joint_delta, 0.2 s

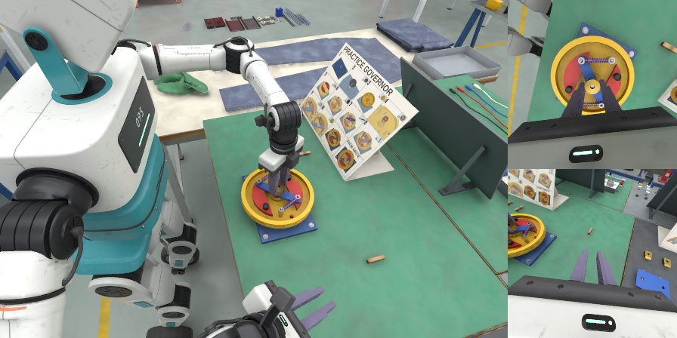R joints -4 58 11 124 -110 60 -6, 500 -302 157, 69 40 -60, 50 -86 0, 21. L joints 85 18 -88 92 -95 90 -151, 452 34 85, 0 -1 -100, 70 71 0, 36. Torso joints 393. Base. Camera 359 -446 735, 3 65 -76, 100 -5 0

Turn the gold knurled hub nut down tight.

R499500501500500500500500 L503499496500504498346511 B500500500
